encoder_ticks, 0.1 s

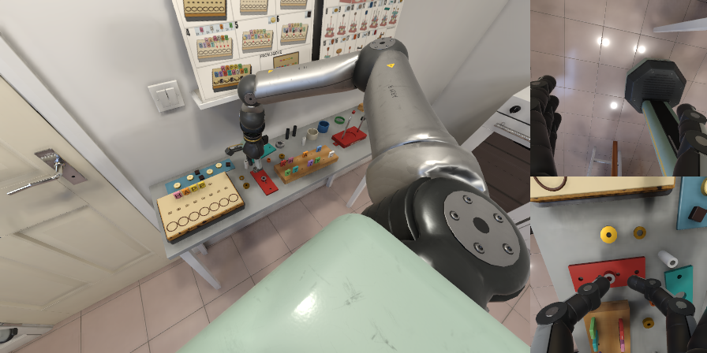R joints 103 51 -116 101 -70 1 146, 545 -316 108, 9 -1 -100, 99 -13 9, 18, tips 0 -19 145, 23 103 129, 0 17 146, -23 103 129. L joints -9 123 16 134 -69 25 -124, 368 365 260, 0 0 -100, 0 -100 0, 126, tips 0 76 145, 23 -74 147, 0 -74 147, -23 -74 147. Torso joints 740. Base. Head -37 51. Camera 115 -46 661, 50 -38 -77, -61 -80 0
3225,2627,728,3194,1247,2061,3712,18,0,-19,145,23,103,129,0,17,146,-23,103,129,1942,3442,2226,3573,1261,2338,637,126,0,76,145,23,-74,147,0,-74,147,-23,-74,147,740,0,0,2048,1624,2624

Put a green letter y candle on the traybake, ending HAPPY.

3253,2726,699,3202,1240,2064,3625,19,0,-19,145,23,102,129,0,17,146,-23,102,129,1942,3443,2227,3572,1260,2339,637,126,0,76,145,23,-74,147,0,-74,147,-23,-74,147,739,0,0,2048,1624,2624
